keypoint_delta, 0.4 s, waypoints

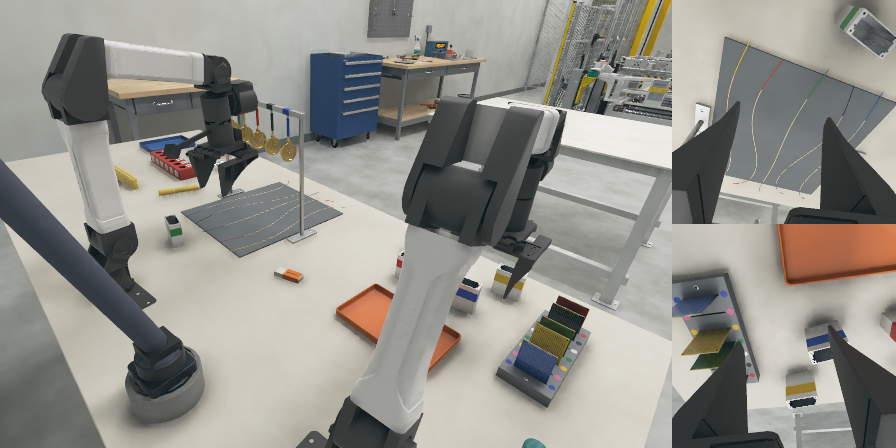R 253 371 499, 1 100 0, -75 1 66, 75. L -266 353 797, 5 100 4, -80 2 60, 75. Camera 498, 2 48 88, 100 -4 0

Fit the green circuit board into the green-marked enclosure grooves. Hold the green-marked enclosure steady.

R502500500473500522526499479 L498501497512498494490500514
